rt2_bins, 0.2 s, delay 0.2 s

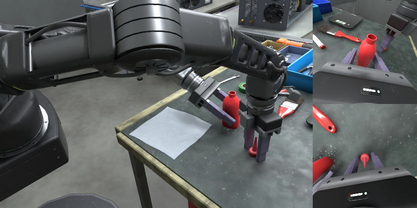R 550 -459 13, 0 0 -100, -40 -92 0, 45. L 618 -345 46, 20 -84 -50, -97 -23 0, 59. Camera 44 -715 538, 50 68 -54, 75 -65 -12

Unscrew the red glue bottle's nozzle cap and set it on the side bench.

0 123 131 153 128 129 128 63 123 149 142 126 128 128 26
